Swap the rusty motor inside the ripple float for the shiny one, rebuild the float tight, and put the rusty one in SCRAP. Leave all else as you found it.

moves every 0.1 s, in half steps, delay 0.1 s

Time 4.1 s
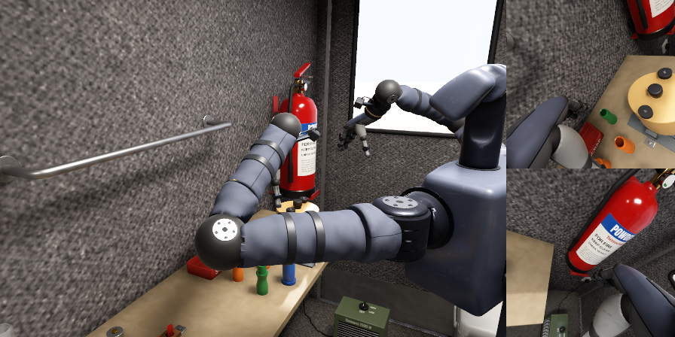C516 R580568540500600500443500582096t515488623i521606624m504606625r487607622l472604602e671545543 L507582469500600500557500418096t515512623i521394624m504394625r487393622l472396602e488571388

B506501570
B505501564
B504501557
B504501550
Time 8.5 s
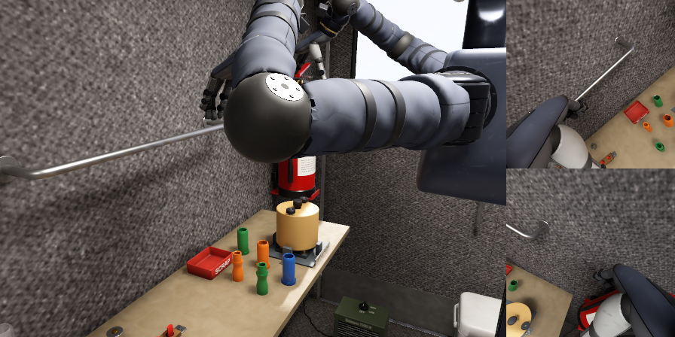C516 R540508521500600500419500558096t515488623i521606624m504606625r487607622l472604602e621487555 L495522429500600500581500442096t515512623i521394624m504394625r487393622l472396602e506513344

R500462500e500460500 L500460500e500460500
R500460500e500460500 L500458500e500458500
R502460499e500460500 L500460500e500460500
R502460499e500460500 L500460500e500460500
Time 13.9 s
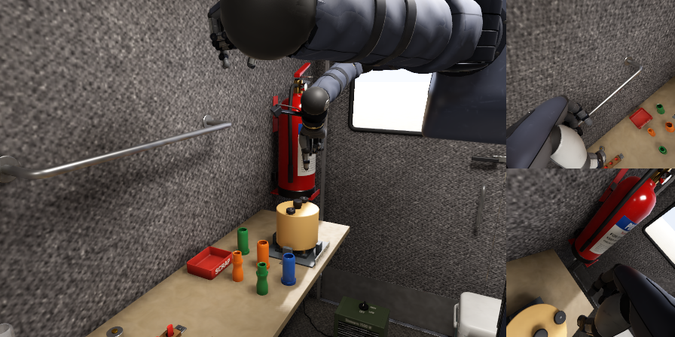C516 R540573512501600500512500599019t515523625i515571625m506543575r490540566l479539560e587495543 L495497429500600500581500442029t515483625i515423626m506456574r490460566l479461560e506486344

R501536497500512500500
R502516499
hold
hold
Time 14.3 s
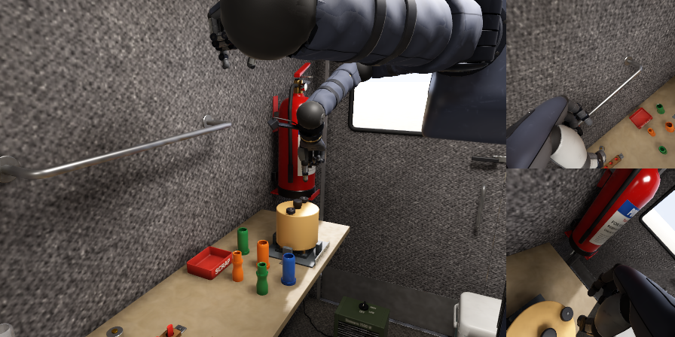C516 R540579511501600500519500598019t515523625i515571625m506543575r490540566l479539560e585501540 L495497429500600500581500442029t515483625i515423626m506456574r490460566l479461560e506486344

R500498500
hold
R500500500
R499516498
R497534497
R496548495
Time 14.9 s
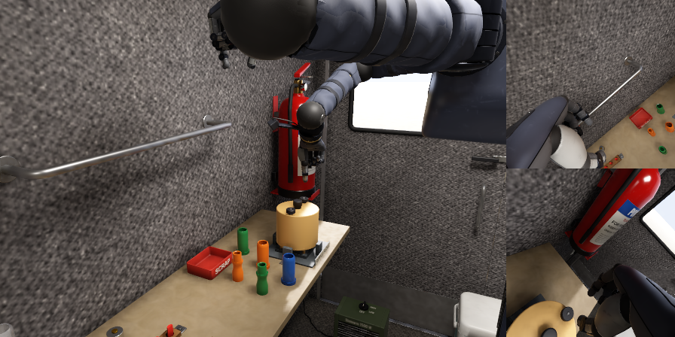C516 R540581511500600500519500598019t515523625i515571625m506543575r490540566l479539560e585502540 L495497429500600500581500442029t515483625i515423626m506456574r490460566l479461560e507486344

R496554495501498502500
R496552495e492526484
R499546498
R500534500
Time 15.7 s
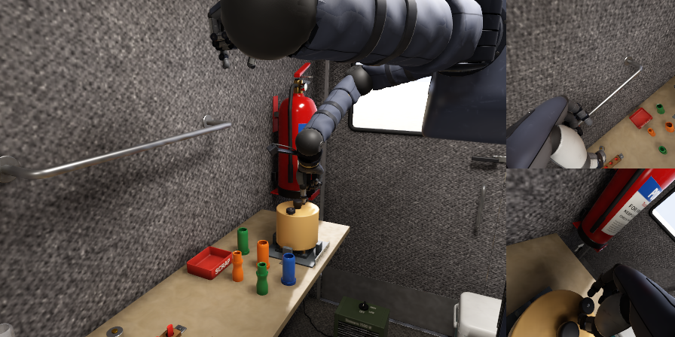C516 R539597510500600500518500598015t515526625i515569625m506543574r490540566l479539560e583512535 L495497429500600500581500442029t515483625i515423626m506456574r490460566l479461560e506486344

Ri500496500
Rt500502499i499500500
R501498502500494500500t500509498i500494499m500500499l500500499
R501500502500458500500t501516495i502488496m500500497r500500497l500500497e518496519
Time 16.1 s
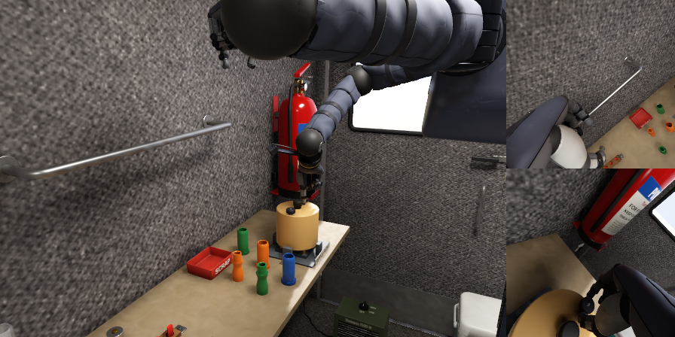C516 R539597510500600500518500598013t515527625i515567626m506543574r490540566l479539560e583512535 L495497429500600500581500442029t515483625i515423626m506456574r490460566l479461560e506486344

R501500502500416500500t502520494i503483494
R501498502500394500500t501519494m500500497r500500497l501500497
R501498502500390500500i502483495m500500497r500500497l501501498
R500500500498390501500t501519494i502484495m500500497l501501498e566474557
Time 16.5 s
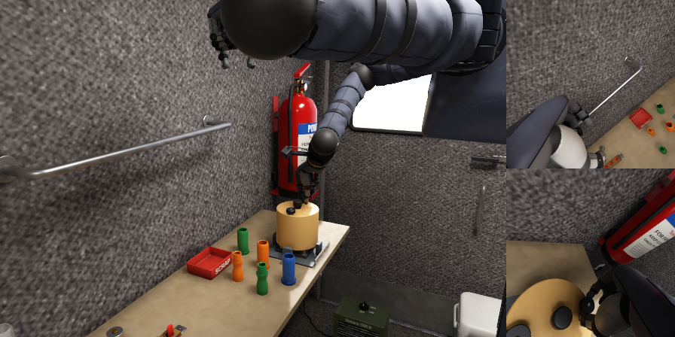C516 R539597510500600500467500594010t516529624i516565625m506543571r491540563l479539557e588508541 L495497429500600500581500442029t515483625i515423626m506456574r490460566l479461560e507486344

R500500500498388501500m500500497r499500497l500500498e588496559
R502498499498388501500e595500555
R500498500499388503500m500500497r500501497l500500498
R500498500499388503500
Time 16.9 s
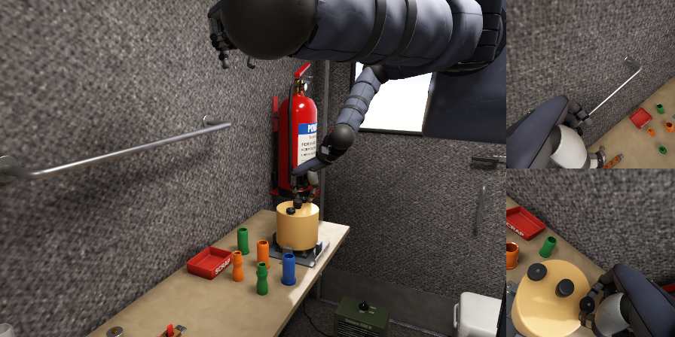C516 R539597510501600500408501539009t516530624i515565625m506543568r490540560l479540554e604504553 L495497429500600500581500442029t515483625i515423626m506456574r490460566l479461560e507486344

R500498500498390501500i503483495m500500497r500501498l500501498e486422503
R498500501498406501500
R498498501498422501500
R497498499498432501500t501517495i502484495m500501499r500501499l500501499
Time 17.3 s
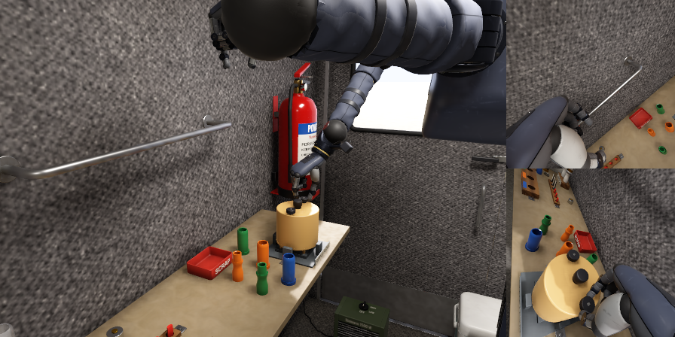C516 R539597510500600500407500463009t515530624i516565625m506543564r490541557l478541552e604491554 L495497429500600500581500442029t515483625i515423626m506456574r490460566l479461560e506486344

R499498498500450500500t501508498i501492498
R500498500t500499500i500501500m500500501r500500501l500500501
R500498500499524498500t500498500i500502500m500499501r500499501l500499501
R499498498500574500500t500498500i500503500e539530524
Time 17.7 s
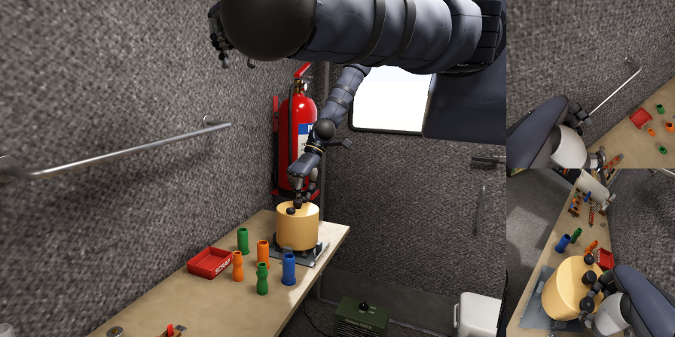C516 R539597510499600500426500432011t516529624i515566625m506544564r490542557l478542552e597485550 L495497429500600500581500442029t515483625i515423626m506456574r490460566l479461560e506486344

R499500498500602500500t500498500e561562533
R500498500499612503500i500501500
R503500503500612500500i500499500e529586504
R501500502502612499500t500499500i500499500m500500504r500500502l501499502
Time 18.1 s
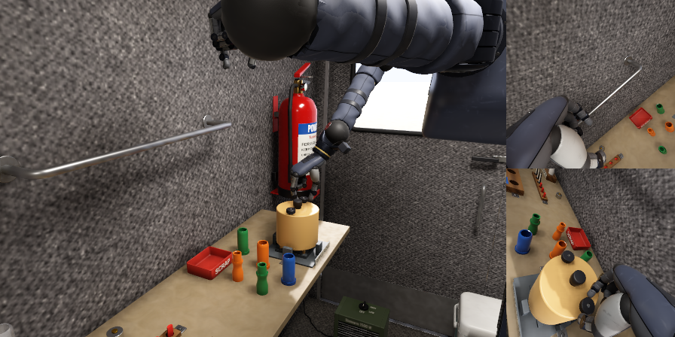C516 R539597510500600500400500492016t515525624i515569625m506543565r490541558l478541553e607497556 L495497429500600500581500442029t515483625i515423626m506456574r490460566l479461560e506486344

R497500499502612499500i500501500m500500505r500499504l501498503e465568468
R499502498500614500500i500501500m500500506e450564457
R499500498500614500500t500499500m500500502r500498503l501499503
R502500499502612499500m500500502r500500502l500500502e443552442
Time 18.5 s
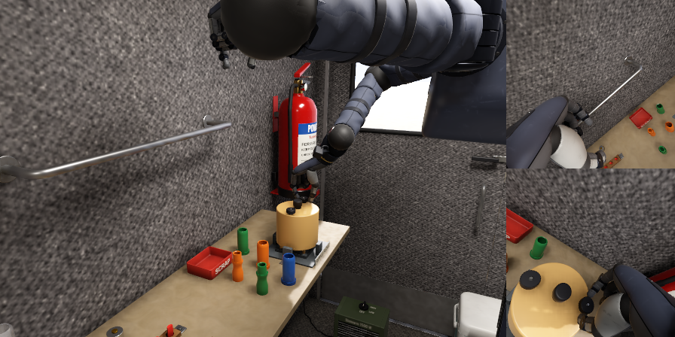C516 R539597510500600499427500568016t515525624i515569625m506543569r490540561l479539555e602512550 L495497429500600500581500442029t515483625i515423626m506456574r490460566l479461560e506486344

R500502500502612499500m500500502r500500502e444544440
R497500499502612499500t500501500m500501504r500501504l500500503
R501500497501584497500t500505500i500496500
R501500497499538498500
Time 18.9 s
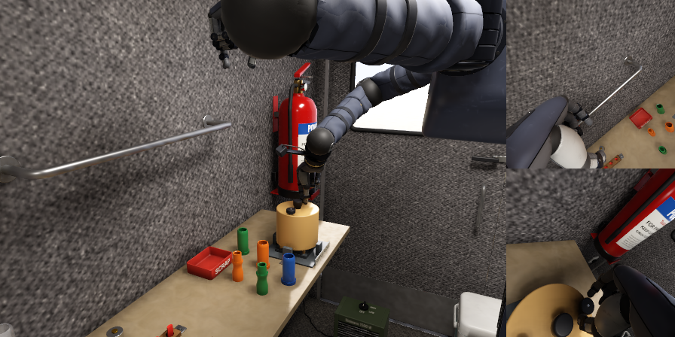C516 R539597510499600500501500600017t515524624i515570625m506543572r491539564l479539558e592523538 L495497429500600500581500442029t515483625i515423626m506456574r490460566l479461560e506486344

R500500500500508500500t500505500i500496500
Rt500501500i500499500
Rt501508498i501492498m500500499r499500499l500501499
Rt501515496i502486496m500500497r500500497l501500497
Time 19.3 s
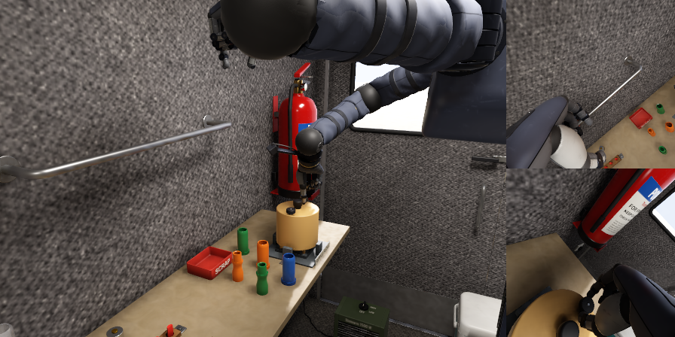C516 R539597510500600500518500598013t515527625i515567626m506544574r491540566l479539560e591525535 L495497429500600500581500442029t515483625i515423626m506456574r490460566l479461560e507486344

Rt501519494i502483495r500500497
Ri502483495m500500497r500500497l501500497
Rt501519494i502482494m500500497r500500497l501500497
Rt501513497i502488497m500500497r500500497
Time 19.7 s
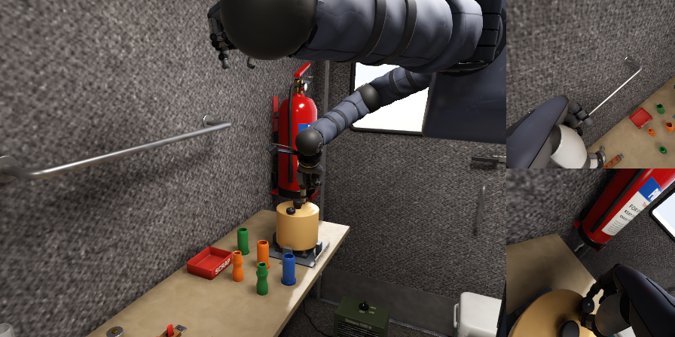C516 R539597510500600500518500598010t515529624i515565625m506544571r490540563l479539557e591525535 L495497429500600500581500442029t515483625i515423626m506456574r490460566l479461560e507486344

Rt500508498i501493498m500500497r500500497l500500498
R503500501500470500500m500500497r500500497l500500498e504480516
R501500502500426500500m500500497l500501498
R501500502500398500500t500508498m500500497r499501498e532450552
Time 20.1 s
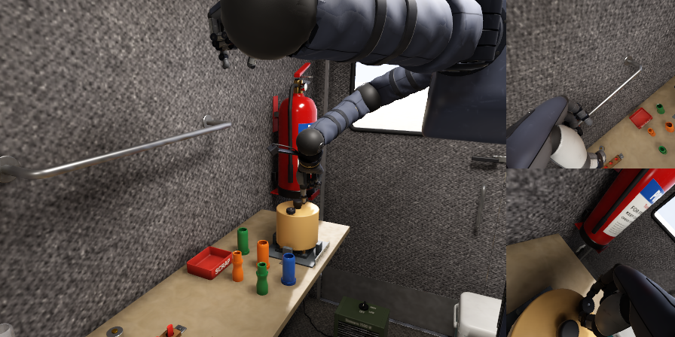C516 R539597510500600500509500600011t515529624i515566625m507544567r491540559l479539554e591524537 L495497429500600500581500442029t515483625i515423626m506456574r490460566l479461560e507486344

R503500501500390500500t500509498l500501499
R503500501498390501500t500511497i501491498m500501498l500501499e548442555
R501500502498388501500t500512497i502490498r500501499
R500500500500388500500t499513496i502488497l500501499e551440545
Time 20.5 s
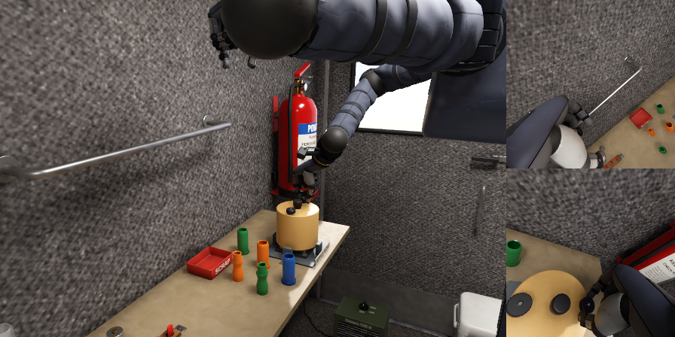C516 R539597510500600500437500577011t516529624i515565625m507544564r490540558l479540552e599513548 L495497429500600500581500442029t515483625i515423626m506456574r490460566l479461560e507486344

R503500501500388500500t499515496i502487497r500501499e552450538
R500500500498388501500t499516495i502486496r500501499e530442525
R500500500498388501500i502485495r500502499
R501500502498404501500m500500499
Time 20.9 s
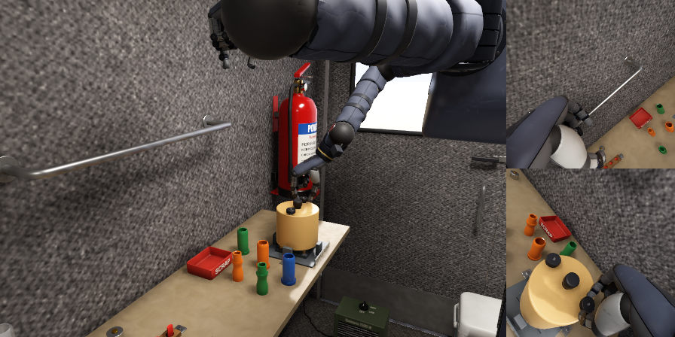C516 R539597510500600501400500505011t516530624i515565625m507545563r490541556l478541551e608500555 L495497429500600500581500442029t515483625i515423626m506456574r490460566l479461560e507486344

R498500501498430501500
R498500501498446501500
R498498501500452500500
R498498501500456500500t500512497i502489497e465478479
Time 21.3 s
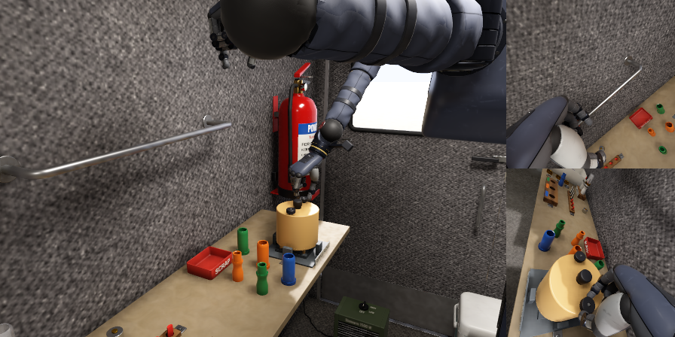C516 R539597510500600500414500450011t516529624i515565625m507545562r490543556l478541551e602489553 L495497429500600500581500442029t515483625i515423626m506456574r490460566l479461560e507486344

R500500500499472498500t500504499i501496499
R500500500499498498500t500499500i500501500
R500498500500544500500t500498500i500502500
R499498498501588502500t500497500i500503500e551538530
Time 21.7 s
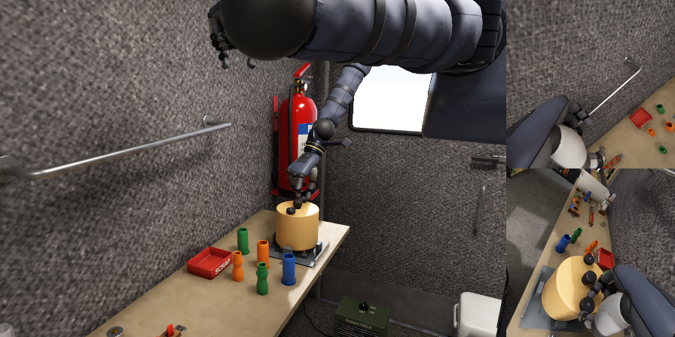C516 R539597510500600500425500434012t516528624i515566625m507545562r490543556l478541551e597485550 L495497429500600500581500442029t515483625i515423626m506456574r490460566l479461560e506486344

R502500499500608500500i500502500
R503500501500612500500i499500500
R501502502500612500500t500499500i500500501m500499504r500499504l500500502e504572494
R498500501500612500500t499499500i500501500m500498507l500499503
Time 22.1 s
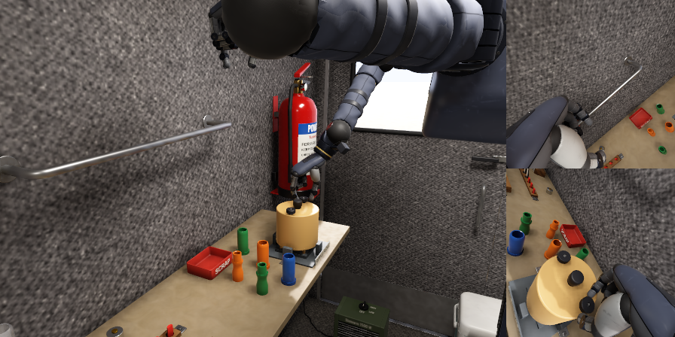C516 R539597510500600500400500500016t516525624i515568625m507545562r490543556l478541551e606497555 L495497430500600500581500442029t515483625i515423626m506456574r490460566l479461560e507486344

R497500499502612499500m500499506e457562465
R501502497502612499500m500500502r500500503l501498505
R499500498502612499500t500499500m500500502r500500503e447558447
R500500500502612499500m500500502r500500503l501499504
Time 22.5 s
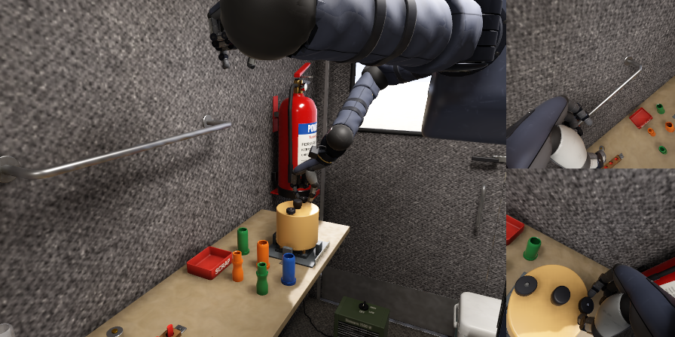C516 R539597510500600500433500574017t515525624i515570625m507543569r490542560l478540555e600511549 L495497429500600500581500442029t515483625i515423626m506456574r490460566l479461560e506486344

R499500498502612499500l500500502e458554443
R501502497500604500500t500504500i500497500m499500505r500498503l500500502
R499500498500564500500t500505500i500496500
Rr500499502
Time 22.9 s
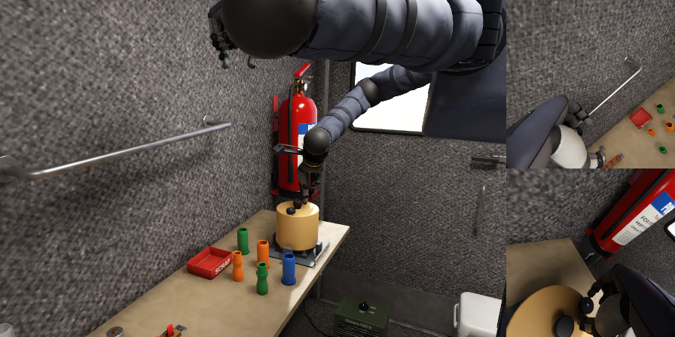C516 R539597510499600500508500600016t515525624i515569625m506543571r490541564l479539559e591522537 L495497429500600500581500442029t515483625i515423626m506456574r490460566l479461560e507486344

R500500500500504500500t500501500i500496500m500501501
R500500500500494500500i500498500
R500500500500454500500t501506499i501495499m500501499l500500499e508476521
R500500500500412500500t501512497i502490497m500500497r500500497l500500497
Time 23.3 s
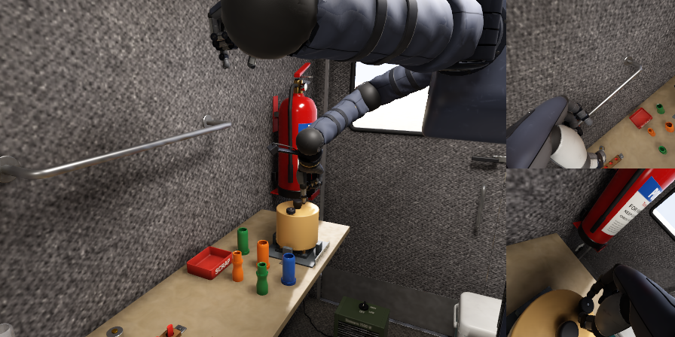C516 R539597510500600500516500599013t515527625i515566625m506543574r490540566l479539560e591524536 L495497429500600500581500442029t515483625i515423626m506456574r490460566l479461560e507486344

R500500500500392500500t501516495i502486495l501500497e532446552
R501500502500388500500i502486496m500500497r500500497
R501498502500388500500t501515496i502486496m500500497r500500497l501501498e547440553
R500498500500390500500m500500497l501501498e549440548
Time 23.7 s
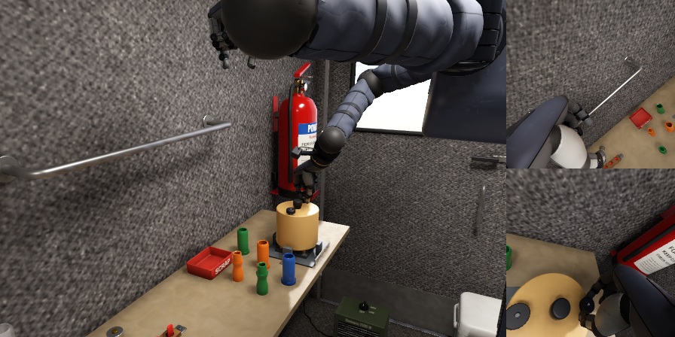C516 R539597510500600500446500584010t516529624i515565625m506544571r490540563l479539557e597514546 L495497429500600500581500442029t515483625i515423626m506456574r490460566l479461560e507486344

R500500500498390501500t500515496m500500497r500500497l500500498
R500500500498388501500m500500497r500500497l500500498
R500498500498388501500e517438517
R500500500498392501500i502485496m500500497r500501497l500501498
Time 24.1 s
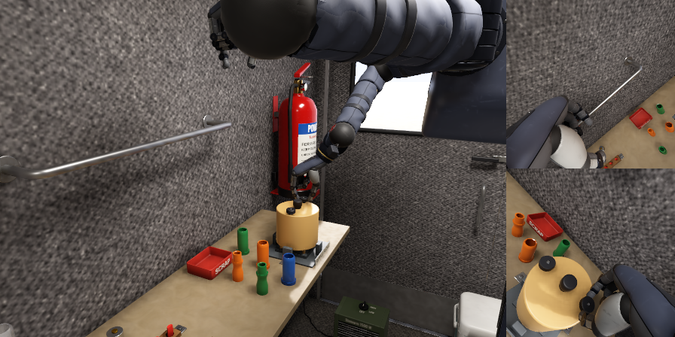C516 R539597510500600501401500517010t515530624i516566625m506544567r491540560l479540554e607501555 L495497429500600500581500442029t515483625i515423626m506456574r490460566l479461560e507486344

R500500500498410501500
R499498498498428501500
R497498499498436501500m500501498r499501499l500501499
R500498500500450500500t501507498i501492498m500500499r500501500e465478479
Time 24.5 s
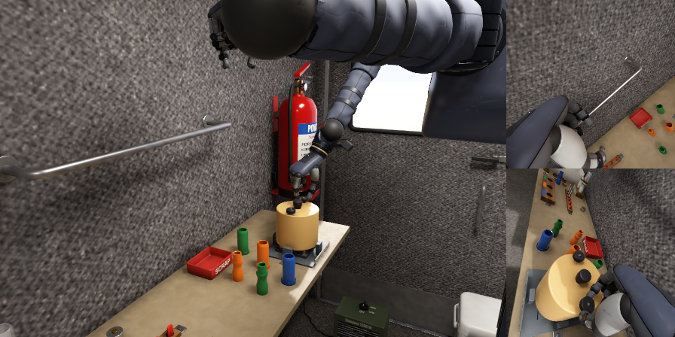C516 R539597510500600500413500450010t515530624i516566625m506544565r491541557l479541552e602488553 L495497429500600500581500442029t515483625i515423626m506456574r490460566l479461560e507486344

R500498500499476498500t500501500i500501500m500500501r500500501l500500501
R500500500499494498500t500499500i500502500r500499501l500499501
Rt500498500i500503500r500499500
Rt500498500
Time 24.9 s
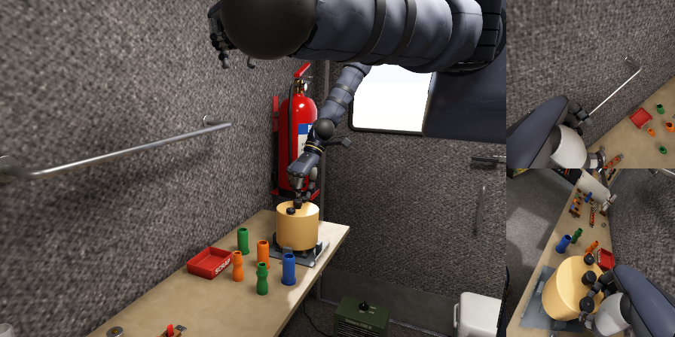C516 R539597510500600500427500432013t515528624i515567625m506544565r490541558l478541552e597485550 L495497429500600500581500442029t515483625i515423626m506456574r490460566l479461560e507486344

hold
Rt500497500m500499503r500500502l501500502
R499500498500526500500m500499506l500500503
R499500498500570500500m500500506r500501505l500499503
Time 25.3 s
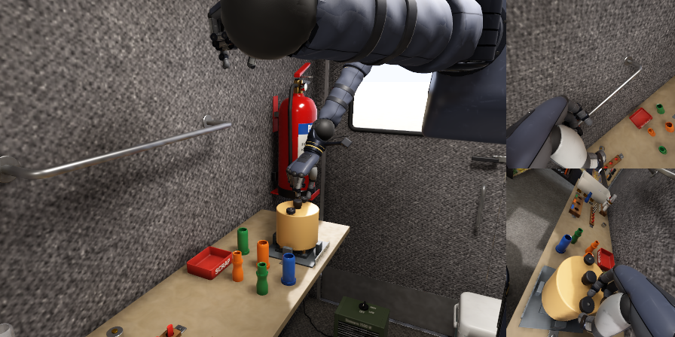C516 R539597510500600500425500433016t515525624i515569625m506543567r491540558l479540554e597485550 L495497429500600500581500442029t515483625i515423626m506456574r490460566l479461560e507486344

R502500499500600500500m500500505r500500504l500500503
R503498501500610500500m500500502
R503500501500612500500m500500502r499500502l500500502
R501500502502612499500m500501502r499500502e497580486
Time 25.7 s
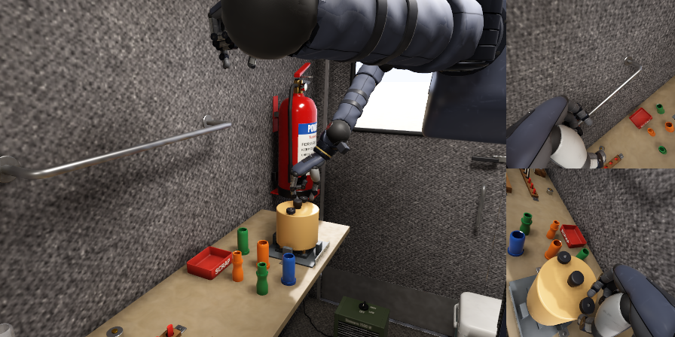C516 R539597510500600499400500500017t515524624i515570625m506543572r491541563l478540557e606495555 L495497429500600500581500442029t515483625i515423626m506456574r490460566l479461560e507486344

R498500501503612501500r500500502l500500501
R497500497503612501500r500500502l501500501e453564460
R499500498500612500500
R499500498500612500500e443550444
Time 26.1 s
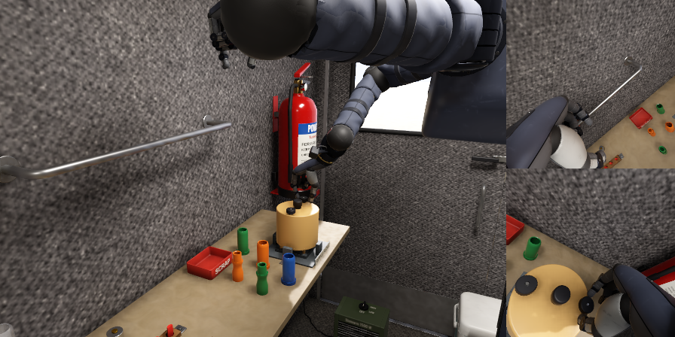C516 R539597510500600500433500574017t515524624i516570625m506544574r490541565l478540558e602511550 L495497429500600500581500442029t515483625i515423626m506456574r490460566l479461560e507486344

R500500500502612499500l500499501e445542441
R497500499502612499500
R499500498502588499500t500505500i500495500e471538455
R499500498502542499500
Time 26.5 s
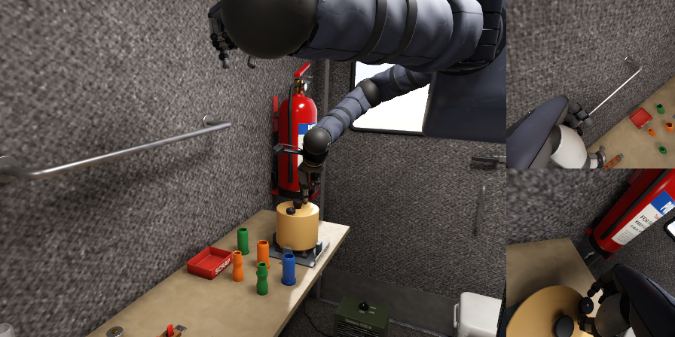C516 R539597510500600500508500600017t515524624i516570625m506544574r490541566l478539559e592522539 L495497429500600500581500442029t515483625i515423626m506456574r490460566l479461560e507486344

hold
R498502501500500500500
R498502501500474500500t501508498i501492498m500500498r500500499l501500499
R498500501500430500500t502514496i502486496m500500497r500500497l501500497
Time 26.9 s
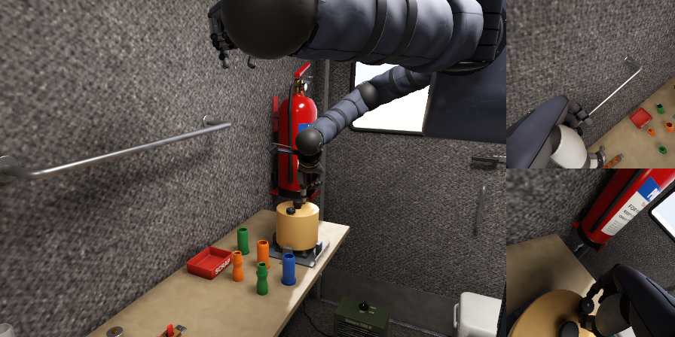C516 R539597510500600500516500599013t515527625i515567626m506544574r490541566l478539560e590524536 L495497429500600500581500442029t515483625i515423626m506456574r490460566l479461560e507486344

R500500500500400500500t502515495i502485495m500500497e531454550
R503500501500390500500t501515496i502485496m500500497r500500497l501500497e537442555
R501498502498390501500m500500497r500500497l501501497
R500498500498390501500t500515496i502485496m500500497e551442552
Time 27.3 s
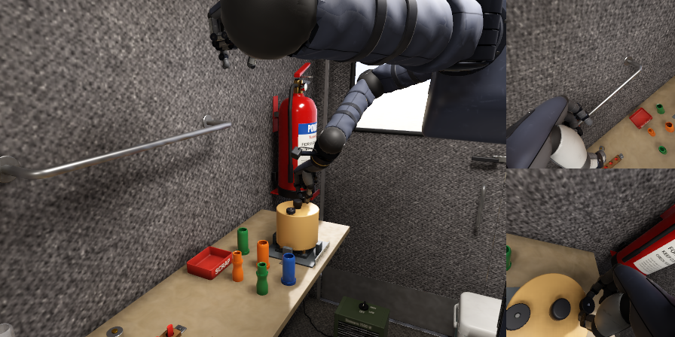C516 R539597510500600501446500584010t516529624i516565625m506544570r490540562l479539556e596515544 L495497429500600500581500442029t515483625i515423626m506456574r490460566l479461560e507486344

R500500500500388500500m500500497r500500497l500500498
R500500500500388500500m500500497l500500498e555452540
R500500500498388501500m500500497r500501497l500500498e536442527
R500500500498390501500
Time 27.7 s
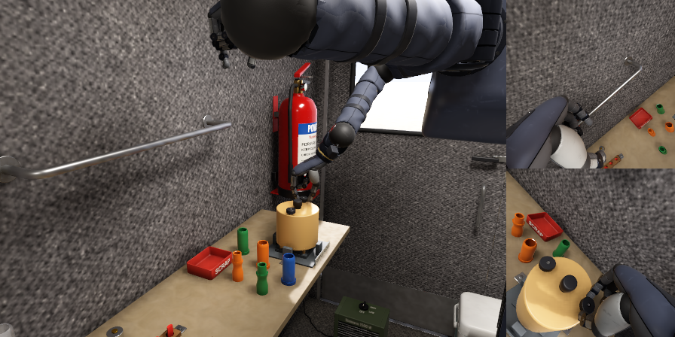C516 R539597510500600501401500517010t516529624i515565625m507544566r490540559l479540553e607504554 L495497429500600500581500442029t515483625i515423626m506456574r490460566l479461560e507486344

R500500500498402501500i502485495m500500497r500501498l500501499
R500500500498420501500
R498500501497434499500
R498498501499442498500t499512497i502487496m500501499r500501499l500501499
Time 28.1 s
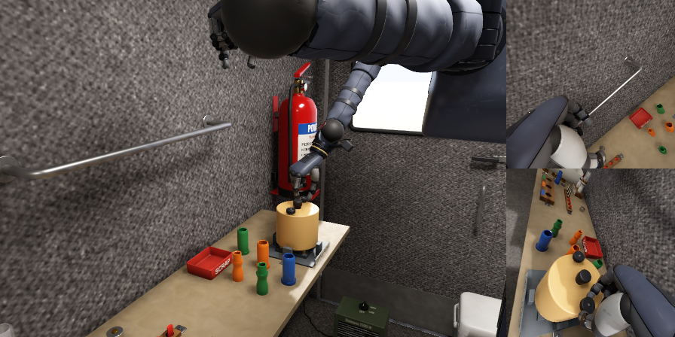C516 R539597510499600500413500451010t516529624i515565625m507544563r490541557l479541552e603490554 L495497429500600500581500442029t515483625i515423626m506456574r490460566l479461560e507486344

R501498502500462500500t500505499i501495499m500501500e476486486
Rt500499500i500501500m500500501r500500501l500499500
R500500500500534500500t500499500i500502500r500499501l500499501
R497500499500582500500t500497500i500503500
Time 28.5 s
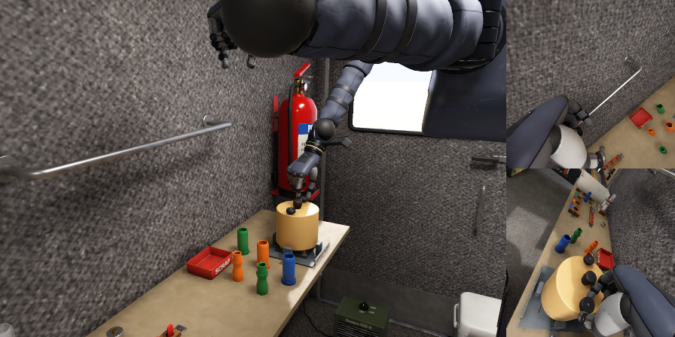C516 R539597510500600500424500435013t516527624i515566625m507545563r490542557l478541551e597486551 L495497429500600500581500442029t515483625i515423626m506456574r490460566l479461560e507486343

R499498498498606501500t500497500i500503500e558562530
R502500499500612500500
R503500501499612498500e512574498
R501498502500612500500m500499505r500500503l501499503
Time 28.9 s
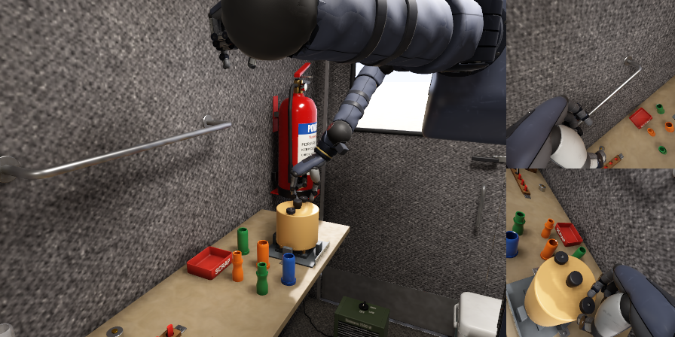C516 R539597510500600500400500506018t516524624i515569625m507544564r490541557l478540552e607497555 L495497430500600500581500442029t515483625i515423626m506456574r490460566l479461560e506486344

R497500499502612499500t499500500m500499507r500499504e460564466
R499502498502612499500m500499507e447560455
R499500498502612499500m500500505l500500502
R499500498502612499500r500500502e452560445
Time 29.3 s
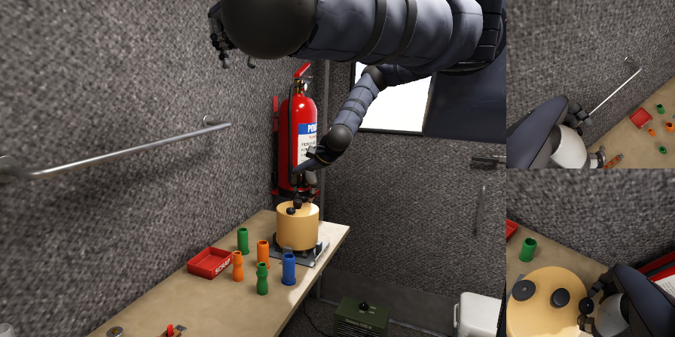C516 R539597510500600500437500578017t515524624i515570625m507543571r491540561l479539555e600510549 L495497429500600500581500442029t515483625i515423626m506456574r490460566l479461560e507486344

R499500498500612500500m500500502l500500502e453554443
R499500498500610500500m499500502r500500502
R501500497501574497500r500500502l500500502
R501500497501530497500
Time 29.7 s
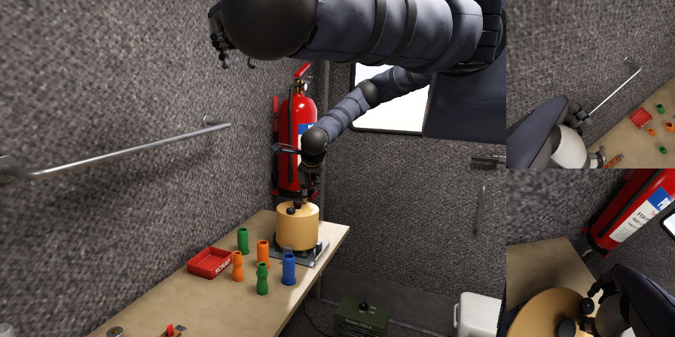C516 R539597510500600500512500599017t515524624i515570625m506543574r491540563l478539557e592522538 L495497429500600500581500442029t515483625i515423626m506456574r490460566l479461560e506486344

Rr500500502l500500502
Rm500501500
Rt500503500i500497500
Rt500505500i500495500
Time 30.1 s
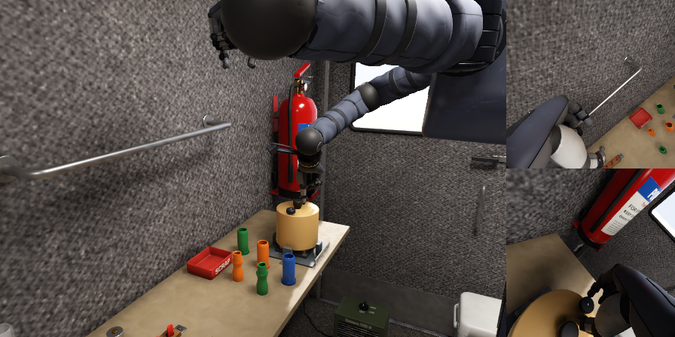C516 R539597510500600500518500598017t515524624i515570625m506543574r491540565l478539559e590524536 L495497429500600500581500442029t515483625i515423626m506456574r490460566l479461560e506486344

R500502500t500505500i500495500
Rt500502500i500498500l501500500
R501500502500496500500t501506498i501493498m500500499r499500499l501500499
R501500502500462500500t501512496i502487496m500500497r500500497l501500497e507478519
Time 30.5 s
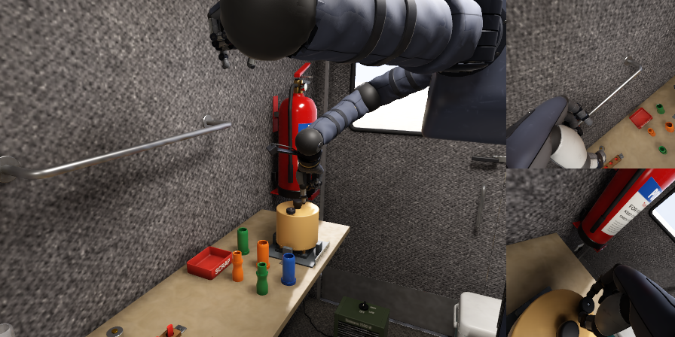C516 R539597510500600500518500598013t515528625i515567626m506544574r491540566l479539559e591524536 L495497429500600500581500442029t515483625i515423626m506456574r490460566l479461560e506486344

R500500500501420502500t501515495i502485495
R500498500501396502500m500500497r500500497e534448553
R500498500500390500500t501515496i502486496m500500497r500500497l500500498
R500500500500388500500m500500497l500500498e548440555
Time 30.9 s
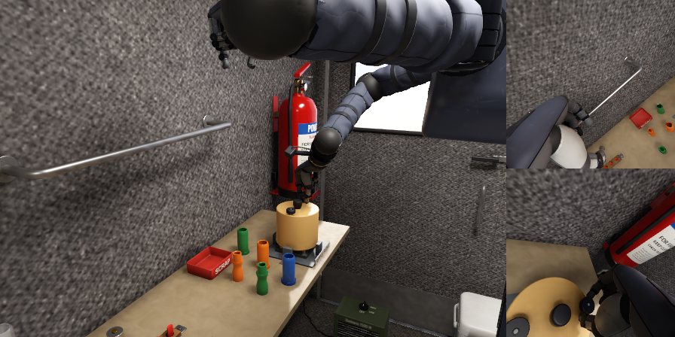C516 R539597510500600501459499591011t516529624i515565625m506544570r490540562l479539556e594518543 L495497429500600500581500442029t515483625i515423626m506456574r490460566l479461560e507486344

R500500500498388501500m500500497r500500497l500501498
R502500499497390499500
R500500500500390500500m500500497r500501497l500501498
R500500500498388501500e523436521
